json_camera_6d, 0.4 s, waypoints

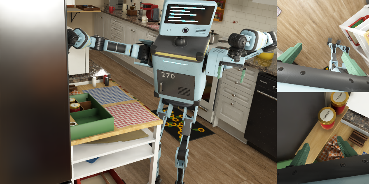R -528 -193 1854, -60 67 44, 26 -36 90, 75. L 499 -75 1609, -6 92 39, -93 -20 32, 110. Base. Camera 848, 6 -92 -39
{"right": {"position": [-0.528, -0.193, 1.854], "rotation": [-0.760, -0.649, -0.041, 0.256, -0.357, 0.898], "gripper": 0.075}, "left": {"position": [0.499, -0.075, 1.609], "rotation": [-0.370, 0.340, -0.865, -0.927, -0.197, 0.319], "gripper": 0.110}, "base": [0.000, 0.000, 0.000]}

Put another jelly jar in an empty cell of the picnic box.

{"right": {"position": [-0.602, -0.205, 1.902], "rotation": [-0.757, -0.652, -0.042, 0.257, -0.357, 0.898], "gripper": 0.075}, "left": {"position": [0.499, -0.075, 1.609], "rotation": [-0.370, 0.340, -0.865, -0.927, -0.196, 0.319], "gripper": 0.110}, "base": [0.000, 0.000, 0.000]}
